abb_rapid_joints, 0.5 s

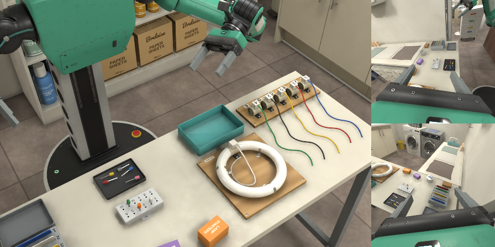R joints 12 67 28 135 -104 79 4, 488 -395 327, 84 23 -50, 41 -87 28, 110. L joints 47 49 -22 120 -80 65 -40, 543 159 294, 30 -87 -38, -92 -16 -35, 93. Torso joints 570. Camera 1302 -408 1048, -59 38 -71, 56 83 -1
T_ROB_R: MoveAbsJ [12.2,67.3,27.7,135.1,-104.5,79.0,3.5], vmax, fine, tool0;
T_ROB_R: g_MoveTo 110.0;
T_ROB_L: MoveAbsJ [47.2,49.2,-22.3,119.5,-79.7,65.4,-39.8], vmax, fine, tool0;
T_ROB_L: g_MoveTo 93.0;
Set_torso [569.6];

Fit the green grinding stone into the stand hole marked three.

T_ROB_R: MoveAbsJ [12.1,67.1,28.0,135.2,-104.3,79.2,3.4], vmax, fine, tool0;
T_ROB_L: MoveAbsJ [63.8,36.0,-42.9,113.6,-96.1,78.0,-25.6], vmax, fine, tool0;
T_ROB_L: g_MoveTo 51.9;
